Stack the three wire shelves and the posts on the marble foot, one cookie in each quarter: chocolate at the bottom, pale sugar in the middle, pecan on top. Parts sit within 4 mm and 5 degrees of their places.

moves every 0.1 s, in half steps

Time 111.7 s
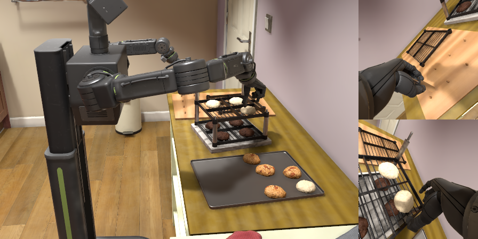C523 R566631595500600500575500567043t513501600i512577601m506537561r492533553l482533549e506582517 L504647712500600500400500503010t513472604i520450605m506448605r492467552l482467547e406608714

R532498405500544500500l500500501 L549430417500512500500m499504499r500500498l501499498e571488522
R532514401500546500500r500500502 L558434404500512500500t501489497r500500498e581484524
R532522401500546500500 L562436397500514500500t501488496i499506498m500505498r500500498l500500498
R531528398500546500500 L562440395500514500500t501487495m500506497r500500498l500500498
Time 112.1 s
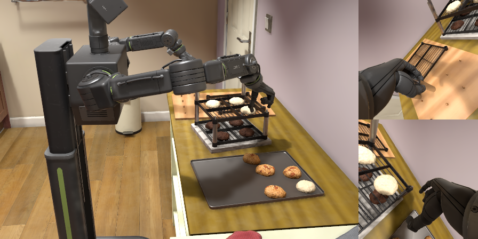C523 R572632579500600500589500545043t513501600i512577601m506537562r492533555l482533550e503580510 L513636697500600500400500510010t513472604i520450605m505448605r492467550l483466545e419605718

R531534398500546500500e488504471 L563440393498514500500t501487496i499507498
R531538398498546500500 L563440393498514500500r499499499l500499499
R530540400498546500500 L563440393498514498500
R530542400498546498500 L565440394500514498500
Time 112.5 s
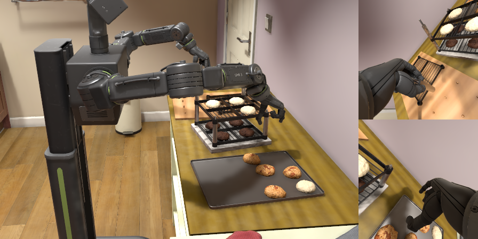C523 R577639562499600500598501520043t513501600i512577601m506537562r492533556l482533550e501581505 L524626679500600500402500518010t513472604i520450605m505449605r492466548l482466543e437599720

R530544400500546498500 L563442393500514498500
R530542400500546498500 L563444391500514500500t500487496r500499499
R533542399500546500500e501520494 L564450389500514500500
R530542400498546500500 L566458388500514500500
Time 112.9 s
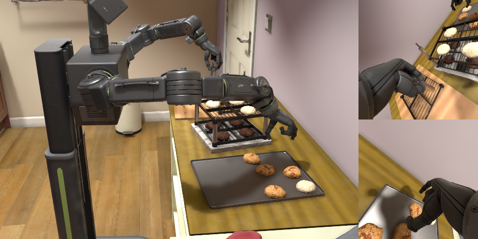C523 R583646545500600501600500493043t513501600i512577601m506537562r492533556l482533550e500585502 L536617661499600500403499526010t512472604i520450605m505448605r492465548l482465543e458591715

R532542401498546500500 L568470386498514498500e609456442
R530542400498546500500 L568480386498514498500e605462435
R530542400498546500500 L569490384498514498500e600468428
R530542402498546500500 L569500384500514498500e597476421
